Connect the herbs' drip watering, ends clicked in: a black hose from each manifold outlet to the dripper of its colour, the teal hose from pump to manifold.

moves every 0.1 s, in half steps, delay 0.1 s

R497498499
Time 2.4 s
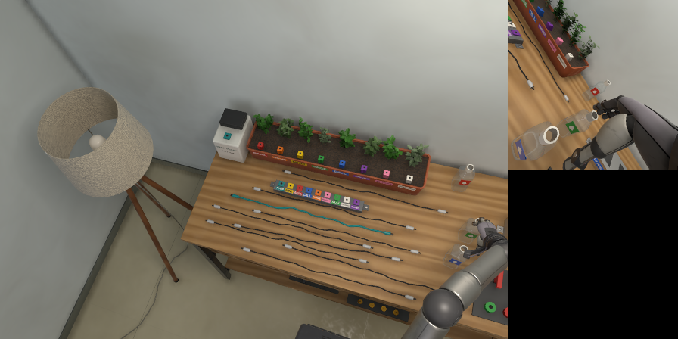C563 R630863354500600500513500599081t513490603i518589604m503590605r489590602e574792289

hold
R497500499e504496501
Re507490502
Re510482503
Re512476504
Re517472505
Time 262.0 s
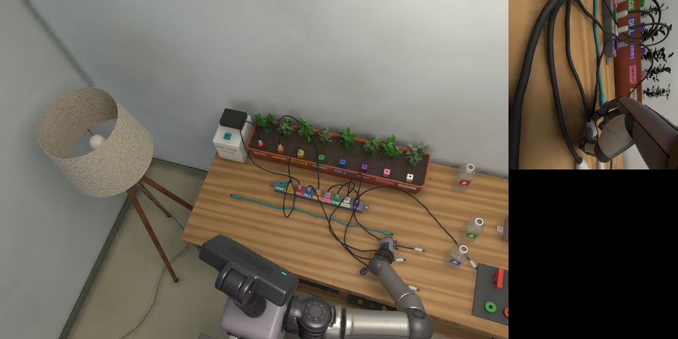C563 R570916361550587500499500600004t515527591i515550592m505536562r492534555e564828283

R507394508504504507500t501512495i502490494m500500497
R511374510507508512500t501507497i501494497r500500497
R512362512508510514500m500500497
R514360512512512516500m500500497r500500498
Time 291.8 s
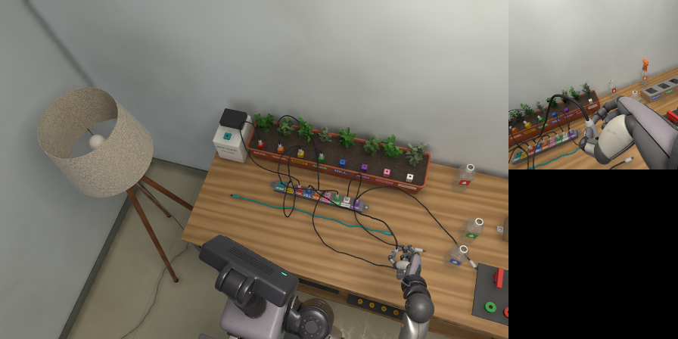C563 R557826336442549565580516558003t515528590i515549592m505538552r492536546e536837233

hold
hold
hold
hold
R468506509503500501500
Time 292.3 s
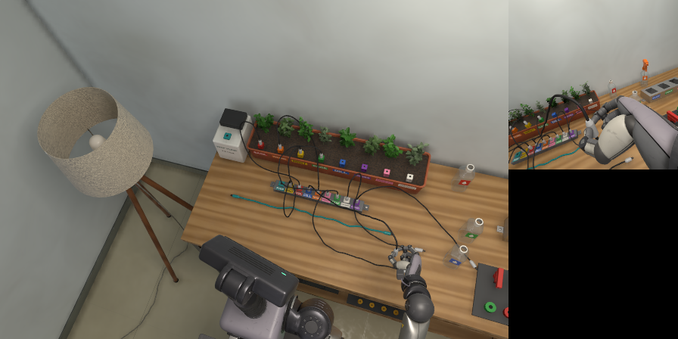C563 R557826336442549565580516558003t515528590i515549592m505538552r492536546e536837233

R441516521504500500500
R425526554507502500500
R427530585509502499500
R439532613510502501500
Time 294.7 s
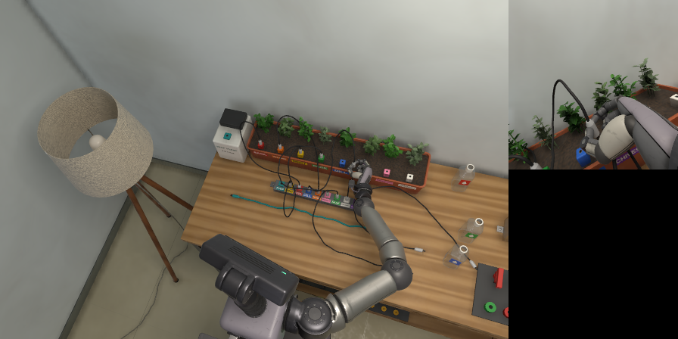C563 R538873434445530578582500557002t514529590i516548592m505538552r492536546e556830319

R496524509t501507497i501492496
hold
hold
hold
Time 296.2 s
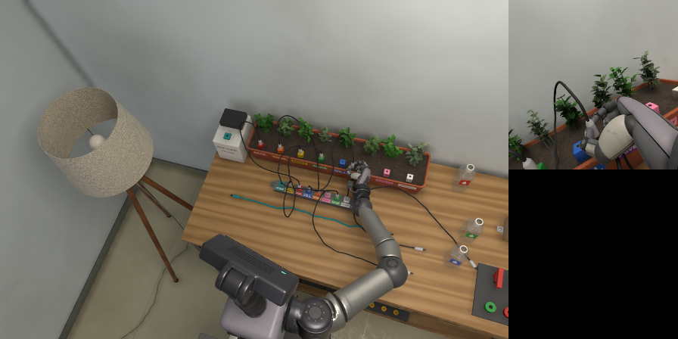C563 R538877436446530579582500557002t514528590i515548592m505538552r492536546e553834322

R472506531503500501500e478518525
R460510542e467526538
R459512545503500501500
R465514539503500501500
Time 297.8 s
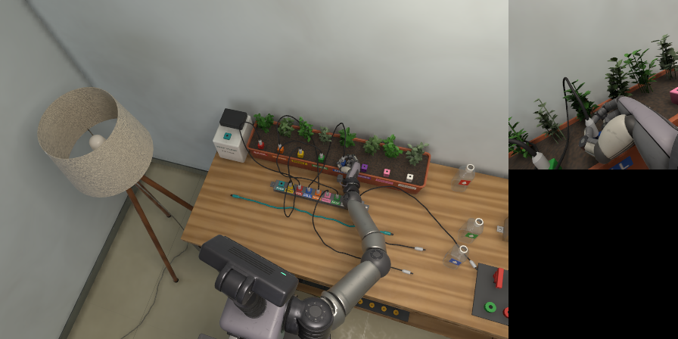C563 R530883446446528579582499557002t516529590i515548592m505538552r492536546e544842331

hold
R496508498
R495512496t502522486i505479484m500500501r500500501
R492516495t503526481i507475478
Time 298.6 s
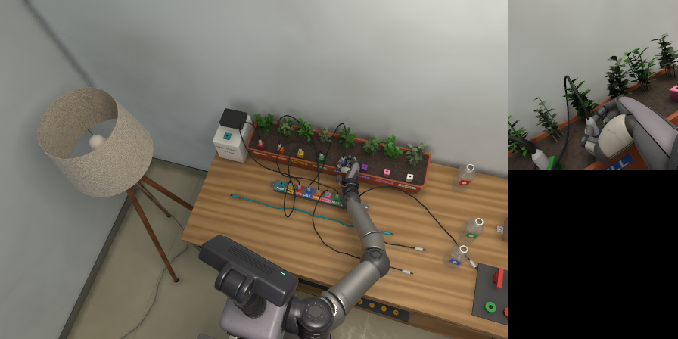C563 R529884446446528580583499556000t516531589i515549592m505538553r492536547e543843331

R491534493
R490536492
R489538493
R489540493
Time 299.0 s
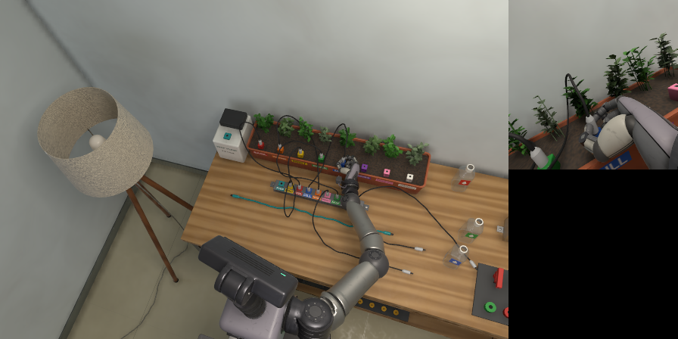C563 R529885445447527580583498556000t519532589i515550592m505538553r492536547e543844331

R489540493
hold
hold
hold
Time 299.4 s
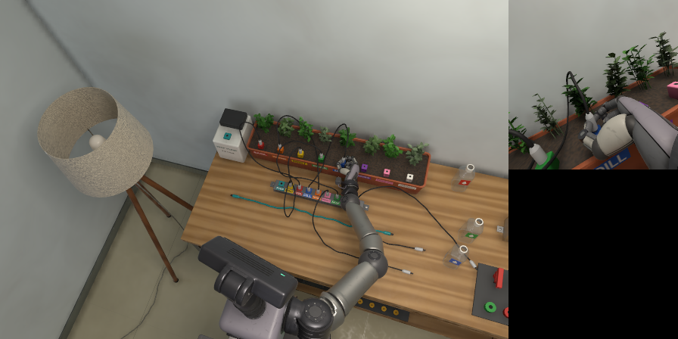C563 R529886445447527580583498556000t521534588i515551592m505538553r492536547e542845331

hold
R490532494
R490530494t499522483i507472477
R492518495t497515490i505478485m500499502r500499502
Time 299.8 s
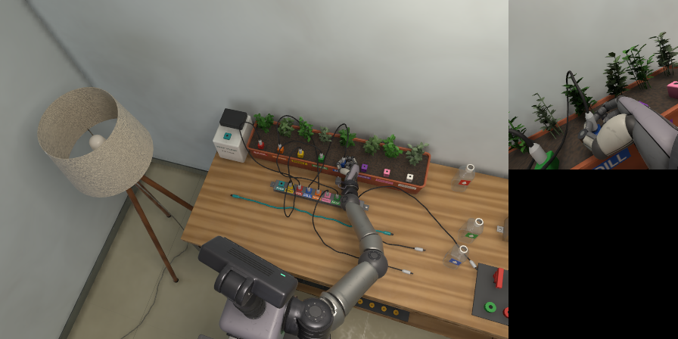C563 R529886445447528580583498556000t521534588i515551592m505538553r492536547e542845331

R493508497t494501499i501492495m500498506r500498505
R496498498t495491503i500503499m500500506r500499506
R497490499t494490503i500504499m500500505r500499505
R498478501496500500500t494491502i500504500m500500505r500499504
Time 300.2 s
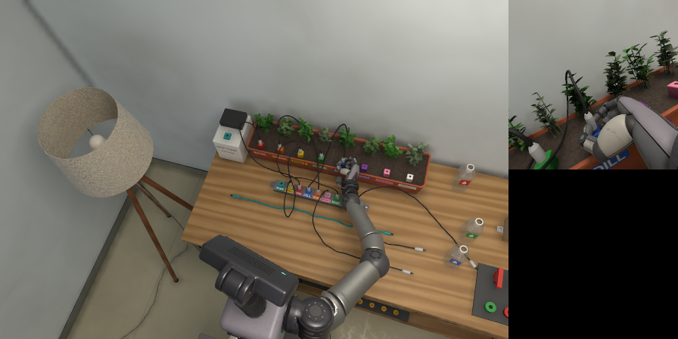C563 R529886445446529579582499557003t518529590i515553591m505537559r492535553e543844331

R502466503496500498500t496496500i499503500
R504464502495500496500t499499500i500501500
R504468502493500497500i500499500
R501476502t501501500
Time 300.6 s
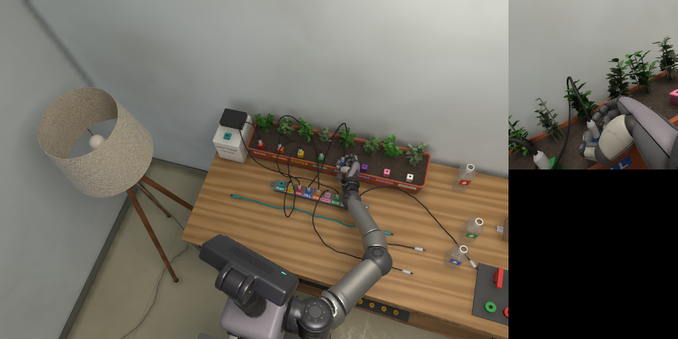C563 R530882446446531578582500557010t514523591i515556591m505536563r492534556e545840331

R498486501
R497494499499500498500
hold
hold
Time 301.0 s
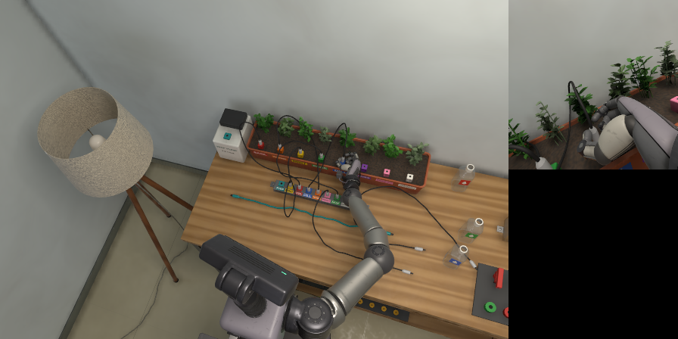C563 R530879446447533578582500557009t515524591i515555591m505536563r492534556e546836332

hold
R498496501
R498494504
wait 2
R498498501
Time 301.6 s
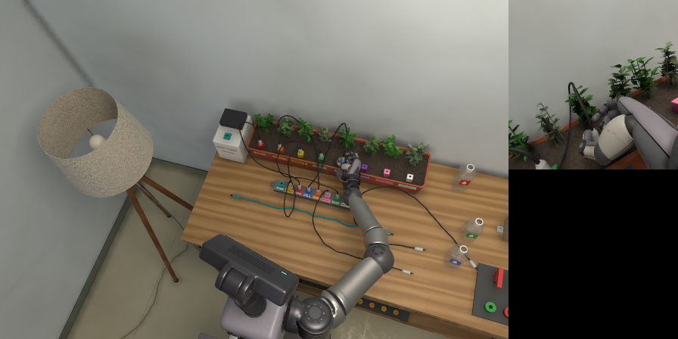C563 R530879446447533578583500556009t515524591i515555591m505536563r492534556e545835332

hold
hold
hold
Rt500504500i500495500
hold
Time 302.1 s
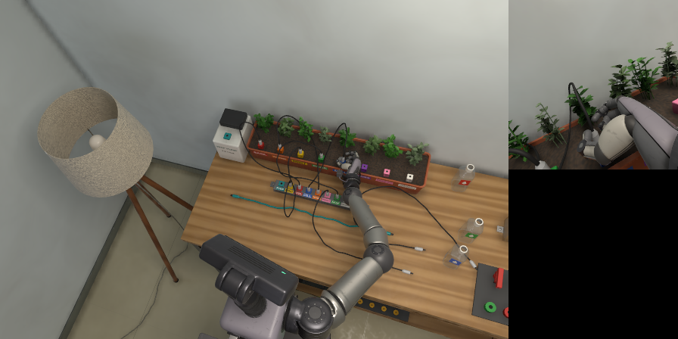C563 R530879447447533578582500557009t515524591i515555591m505536563r492534556e545836332

hold
Rt500502500i501495500
Rt500502500i501495500
Rt500497500i501495500
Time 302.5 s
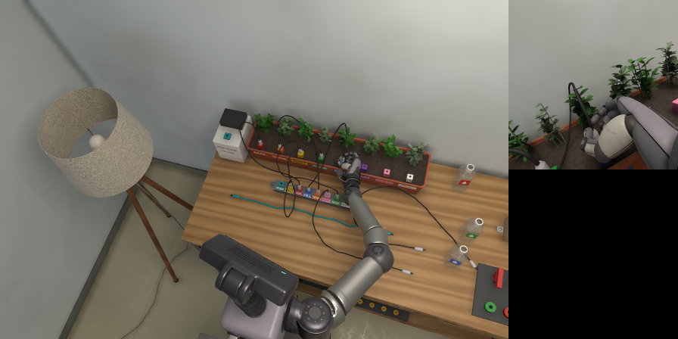C563 R530879447447533578583500557002t515528591i515548592m506536563r492534556e545836332

Ri500495500
Ri500495500
Ri501495499
Ri501495498
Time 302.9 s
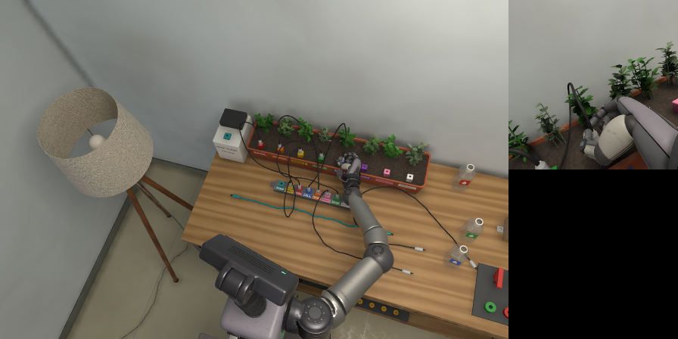C563 R530879447447533578583500556002t515525591i516543592m506536563r492534556e545836332

Rt500508497i501494496m500500499r500500499
Rt502516493i503489491m500500497r500500497
Rt502521489i503485486
Rt502517492i502487490m500500497
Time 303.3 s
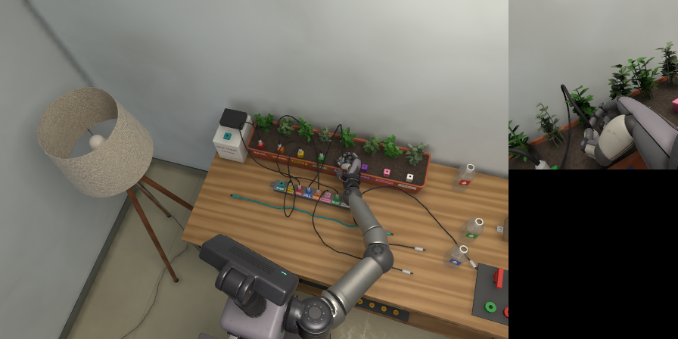C563 R530879447447533578582500557000t515527590i517540591m506537561r492534554e545836332

Rt501511496i502491494m500500497r500500498
Rt501510496i502492495r500500498
Rt501510496m500500497r500500498
R497498499r500500498
Rm500500497r500500498
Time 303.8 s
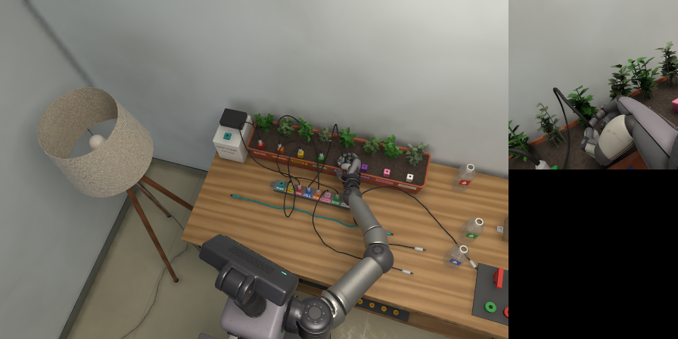C563 R530879447447533578583500556000t515528590i516541591m506537557r492534551e545836332

Rr500500498
Rm500500498r500501498
Rm500501498
hold
Rr500501499
hold
R497502499
R496506498r500501499
R496510498
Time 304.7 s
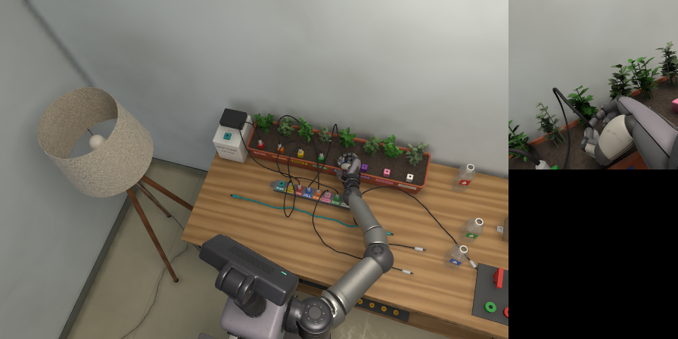C563 R530879447447533578583500556000t515528590i516541591m506538553r492535547e545836333

R496512498t501512495i502490493
R497516499t502514493i503488491
R497520499t502516492i503487490
R498522501t502517491i503486489
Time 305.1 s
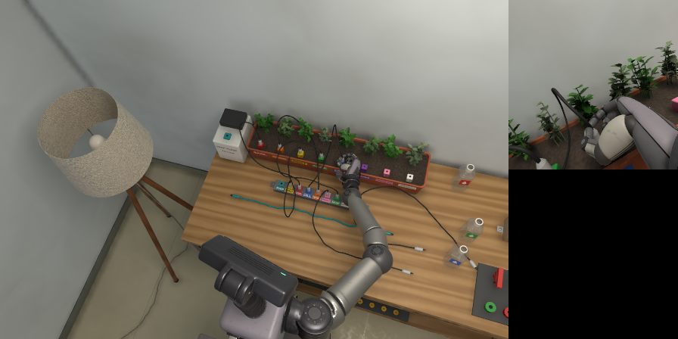C563 R530879446447533578583500556000t515528590i516540591m506538553r492536546e545836333

R500524500t502519490i504485488
R500528500t502520490i504484488
R500530500
Rt502519490
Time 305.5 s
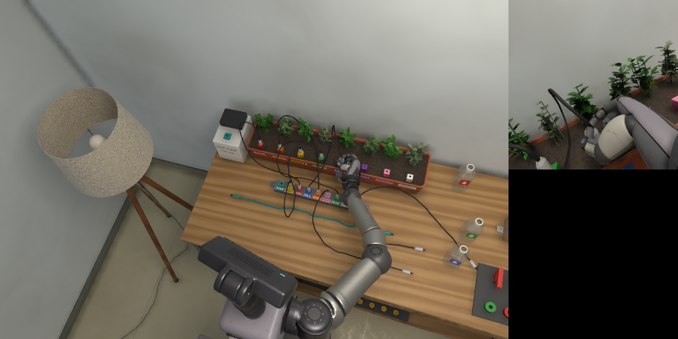C563 R530880446447532578583499556000t515529589i517540590m506538553r492536546e544837333

R498530501
hold
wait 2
R498532501t502522488i504482486
R499536503t502523487i504482485
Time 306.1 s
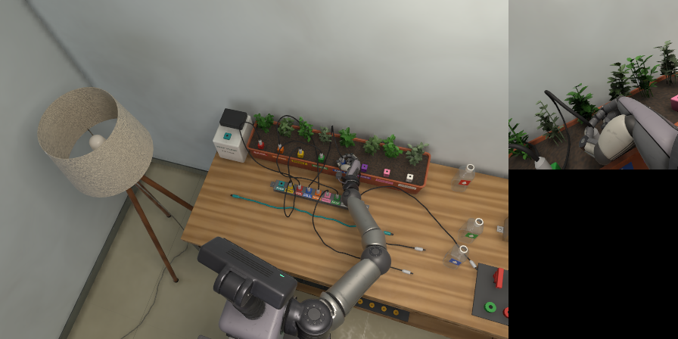C563 R530880446447532578583499556000t516529589i517540589m506538553r492536546e544838333

R499540503
R499544503
hold
hold
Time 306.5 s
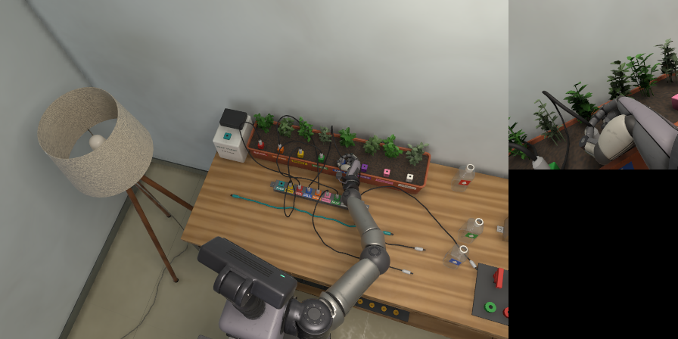C563 R530881447447532579583499556000t516529589i517540589m506538553r492536546e543839333

hold
hold
R500524500t502520489i504484487r500500501
R500512500t500509496i501497496m500499504r500499504
R499502498t499496502i498513502m499501506r500500506
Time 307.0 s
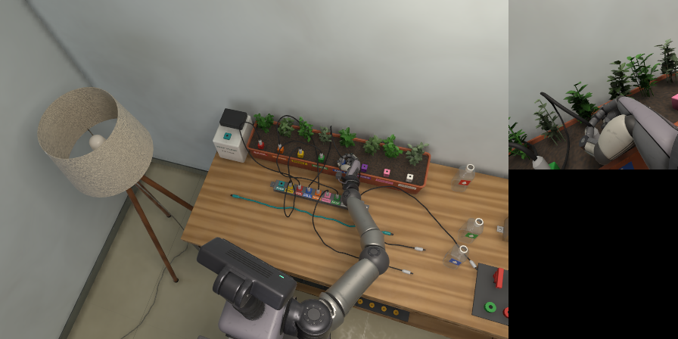C563 R530881447447532579583499556000t516529589i517540589m506538553r492536547e543839333

R501494497t498491502i497519502m500499508r500498507
R512482481t498489503i497520503r500498506
R525462464t498491501i499511501m500499503
R535446445t500497500i500503500m500500502
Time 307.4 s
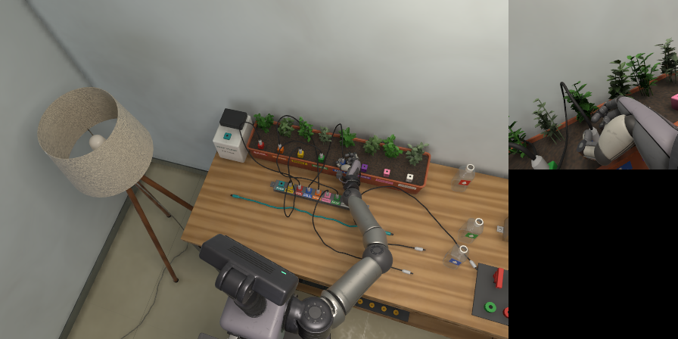C563 R531881446447534578583500556012t514522590i514557591m506537561r492534554e545836332

R538434435i500499500
R531424428t500502500i500498500
R522420419
R502426410t500501500
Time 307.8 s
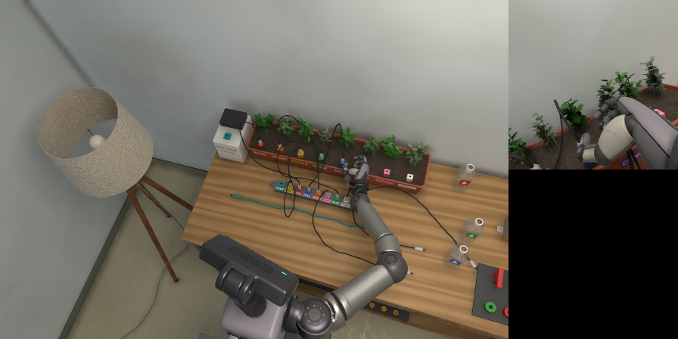C563 R537871436447533578583500556016t514519590i514559591m506536562r492534556e554828323

R487436400
R474448397e535468407
R467454394e530480405
R464458396e524488404
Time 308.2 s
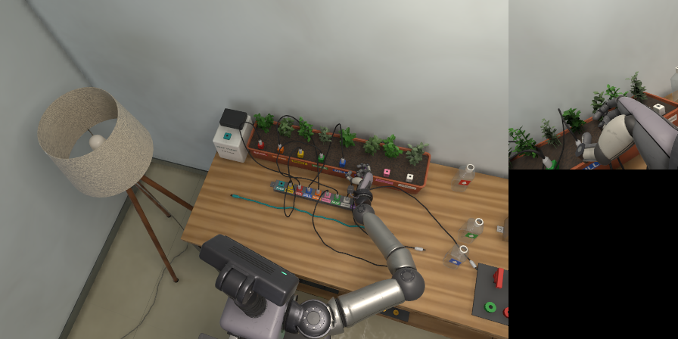C563 R536860421447533578583500556015t514520590i514559591m506537563r492534556e561819308

R465460398
R467464410
R471470424
R480480451
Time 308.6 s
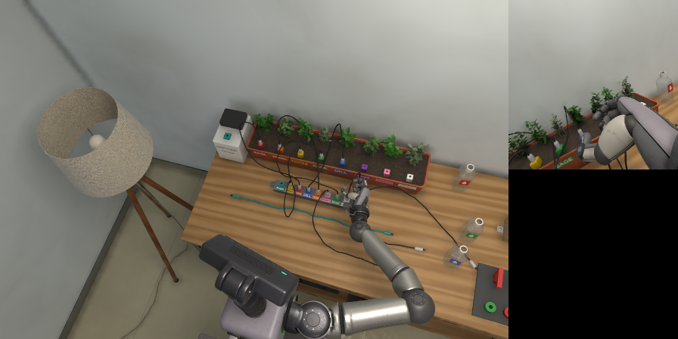C563 R531853404447533578583500556015t514520590i514559591m506537563r492534556e564818293

hold
hold
hold
hold
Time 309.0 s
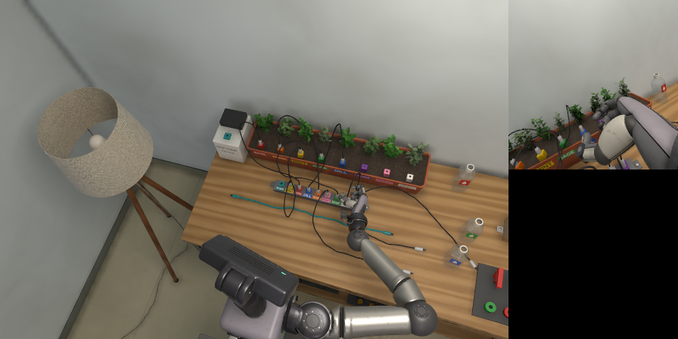C563 R529851398447533578583500556015t514520590i514559591m506537563r492534556e565818287

hold
hold
R498500501
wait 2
R498500501 B500497500
B500488500
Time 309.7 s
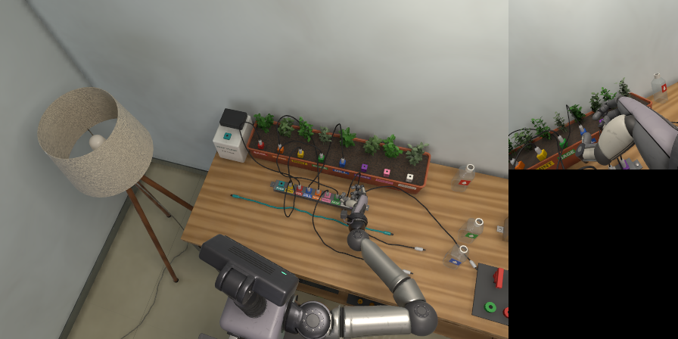C563 R529851398447533578582500557015t514520590i514559591m506537563r492534556e565818287

B501474500
B501461500
B501450500
B501443500
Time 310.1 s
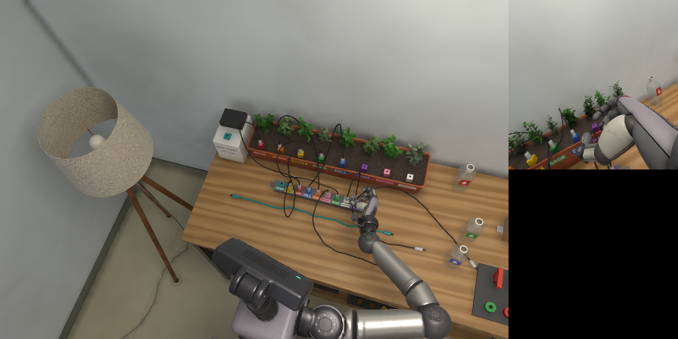C563 R540851394447533578583500556015t514520590i514559591m506537563r492534556e574818284

B502438500
B502437500
B502440500
B501445500
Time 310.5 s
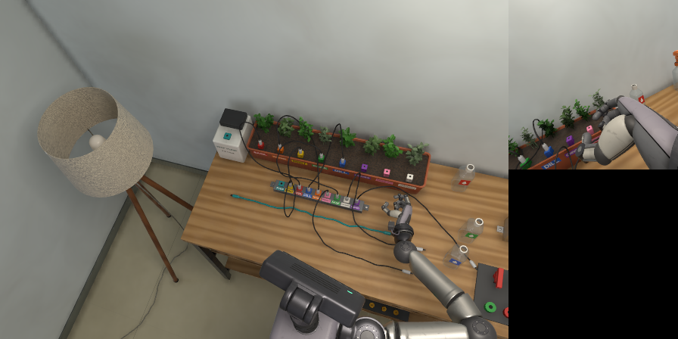C563 R567851386447533578582500557015t514520590i514559591m506537563r492534556e599818276

R494498501499500498500 B501453500
B501464500
B501477500
B500490500
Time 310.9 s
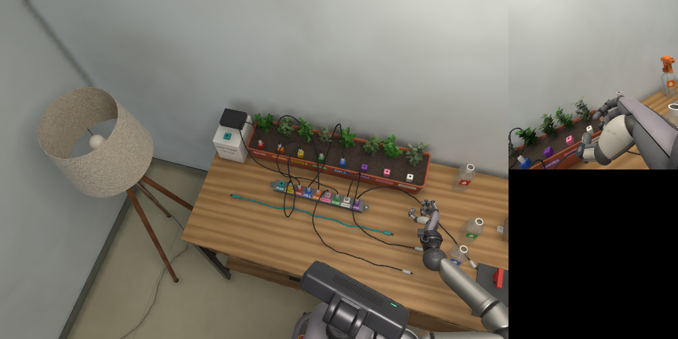C563 R585851380447533578583500556015t514520590i514559591m506537563r492534556e619818270

hold
hold
R497498499
hold
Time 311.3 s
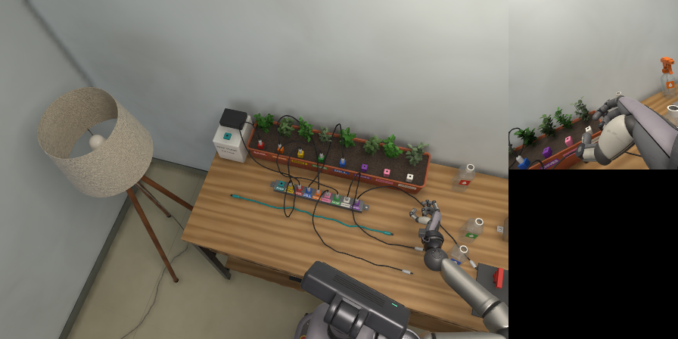C563 R584851380447534578582500557015t514520590i514559591m506537563r492534556e621817270

hold
hold
hold
R513494506489500493500
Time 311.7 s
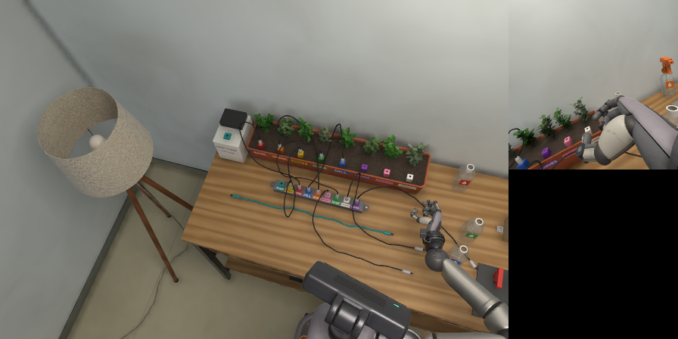C563 R585851380447534578583500556015t514520590i514559591m506537563r492534556e621818269

R530490512478502487500
R545488517469502479500
R549490520462502476500
R545500520460500475500
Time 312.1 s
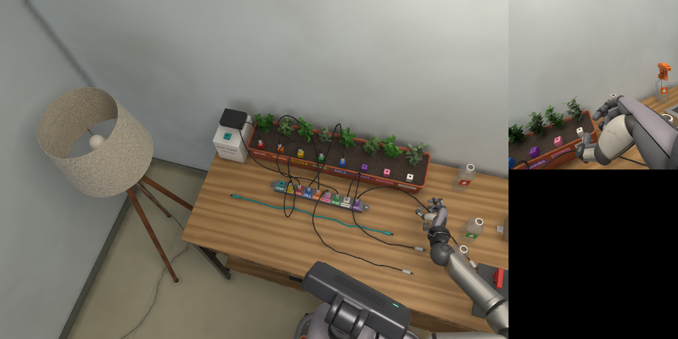C563 R591851382451547574583500556015t514520590i514559591m506537563r492534556e621815270

R539510519459502473500
R534524517459502473500
R530532515459502473500
R525540515459502473500
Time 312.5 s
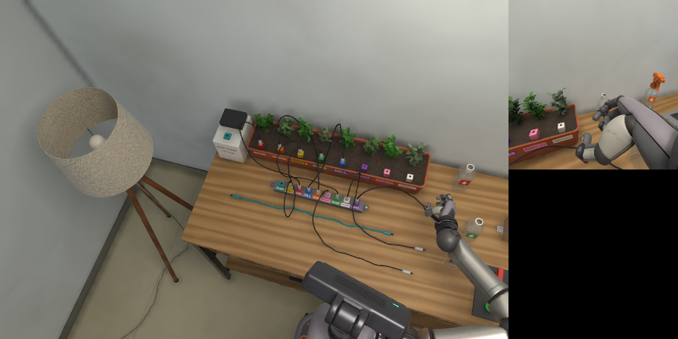C563 R598853385460569560584501555015t514520590i514559591m506537563r492534556e620808275

R524544516459502473500
R521548516459502473500
R519552517459502473500
R518554515459502473500e471484576
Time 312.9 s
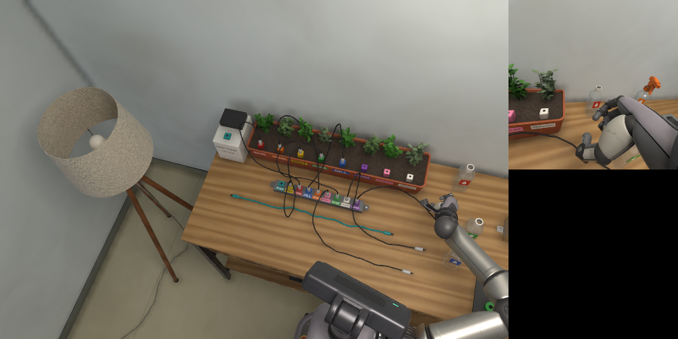C563 R603862387472586542584502554015t514520590i514559591m506537563r492534556e617802285

R516556516459502473500
R515556514459502473500
R514558515459502473500
R514558515459502473500
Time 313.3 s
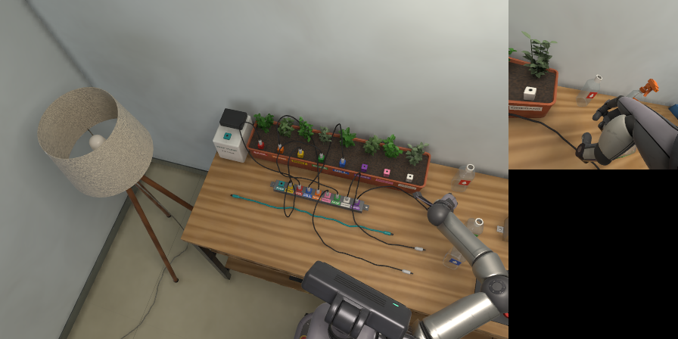C563 R607872389486597520585502552015t514520590i514559591m506537563r492534556e612799298

R514560515459502473500
R515560514459502473500
R515562514460502472500
R515564514460502472500
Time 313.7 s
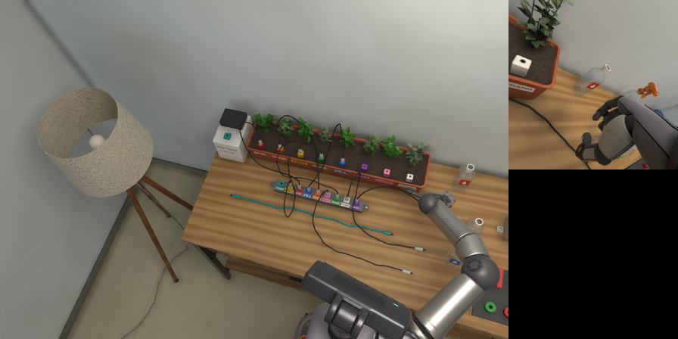C563 R610882390500600496586502551015t514520590i514559591m506537563r492534556e604801312

R515568514461502474500
R512578509465502477500
R513586502471502482500
R510584494481500488500
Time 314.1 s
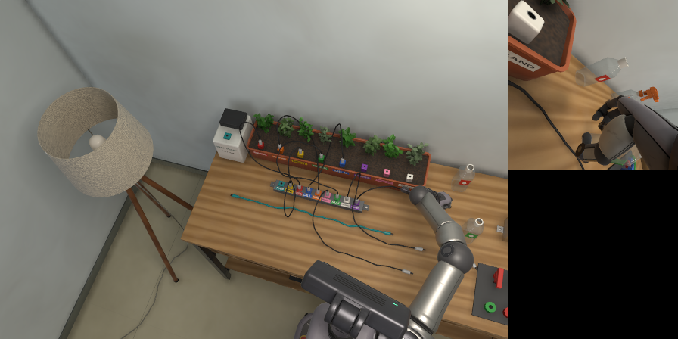C563 R614894392514596474587500550015t514520590i514559591m506537563r492534556e593811325

R508574490491500493500
R506550490
hold
R498508497
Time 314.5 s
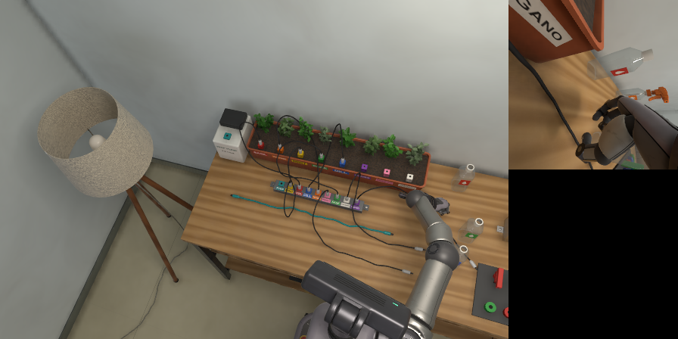C563 R615906390518593468587500549015t514520590i514559591m506537563r492534556e588822329

R497502499
hold
hold
hold
hold
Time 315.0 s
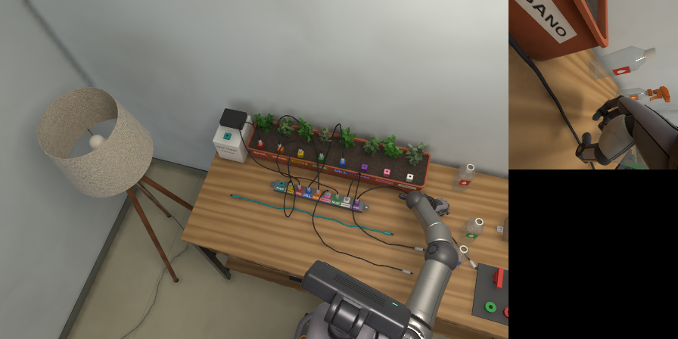C563 R615907390518593469587500549015t514520590i514559591m506537563r492534556e588823329

hold
R496496498
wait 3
R503512489t500503500i500496500
R507528480t501504500i501495500
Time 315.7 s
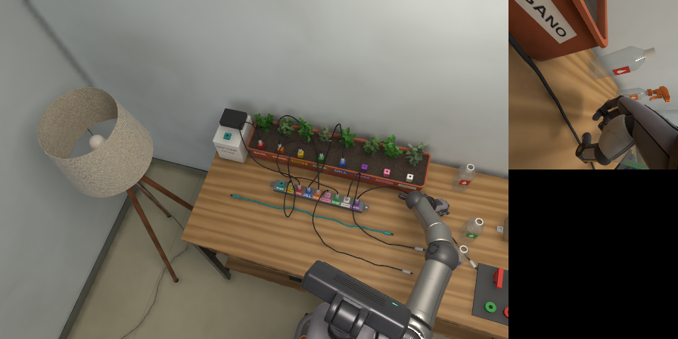C563 R615906390518593469587500549015t514520590i514558591m506537563r492534556e588823329

R509542476
R510542478t500503500i500497500
R507536484t500502500
R501530490t500499500
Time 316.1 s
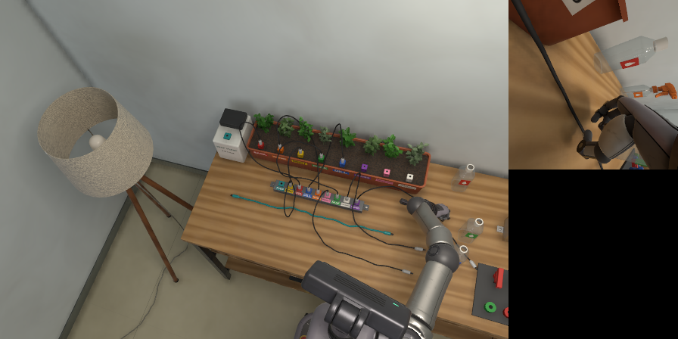C563 R617913387518593469587500549008t515524591i515553591m506537563r492534556e589825328

R498518497t500503498i501494498m500500499r500500499
Rt500501500i500499500m499500500
Rt500504499i500496499m500500499
Rt500500501i500503501m500500501
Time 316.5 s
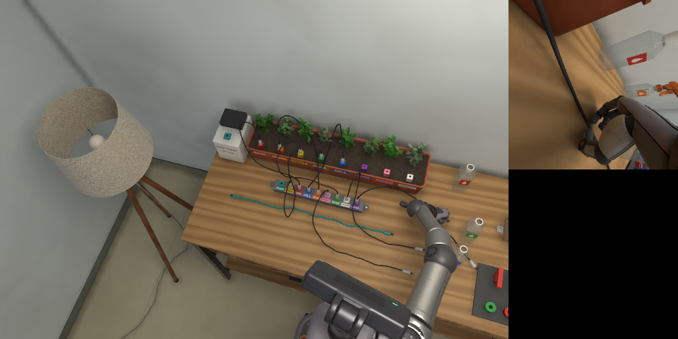C563 R617916386518593469587500549004t515526590i515550591m505536562r492534555e588828328

Rr500500501
hold
Rt500504500i500496500
Rt500505500
Ri500495500
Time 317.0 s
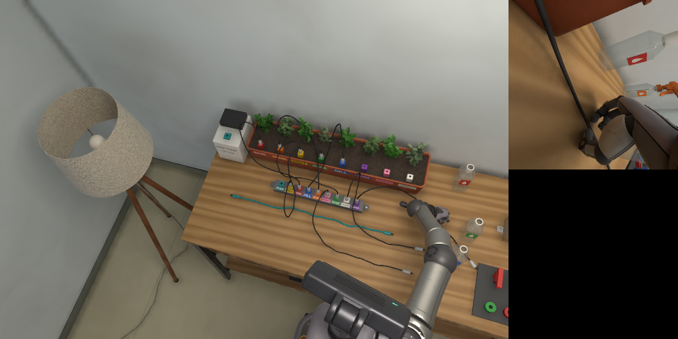C563 R617916386518593469587500549005t515527591i515552592m505536563r492534556e588828328

Rt500503500i501495500
Rt500502500i501495500
Rt500503500i501495500
Rt500503500i500495499
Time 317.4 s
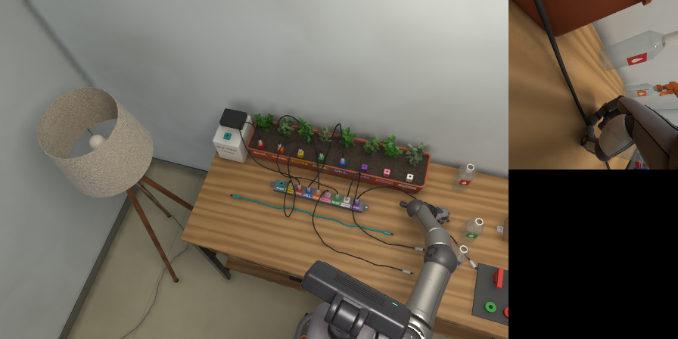C563 R617916386518593469587500549000t515532591i516545592m505536563r492534556e588828328

Rt500504500i500495499
Rt500503500i500497499
Rt500503498i501496498m500500499r500500499
Rt501507496i502493495m500500497r500500498
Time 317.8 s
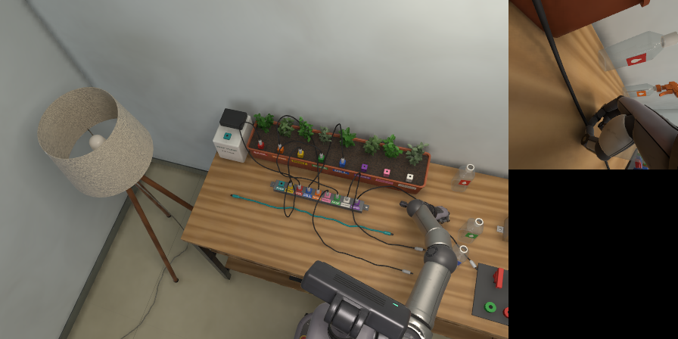C563 R617916386518593469587500549000t515532592i516544593m505536563r492534556e588828328

Rt501510494i502490493r500500497
Rm500500497
Rm500500497r500500498
Rr500500498
